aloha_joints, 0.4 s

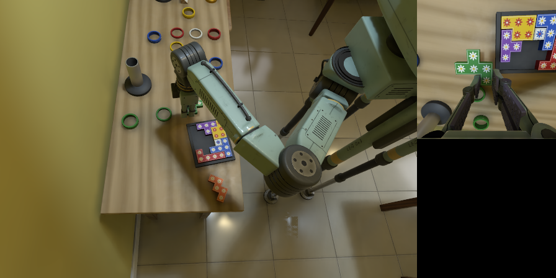R joints -55 102 83 114 -104 -91 -67, 667 -29 76, 0 0 -100, -12 99 0, 22. Torso joints 605. Base. Camera 699 395 809, -12 -39 -91, -99 9 9
[-0.957, 1.784, 1.444, 1.987, -1.817, -1.594, -1.163, 0.19, 0.605, 0.000, 0.000, 0.000]

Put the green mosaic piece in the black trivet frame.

[-1.065, 1.717, 1.399, 2.032, -1.784, -1.654, -0.502, 0.10, 0.605, 0.000, 0.000, 0.000]
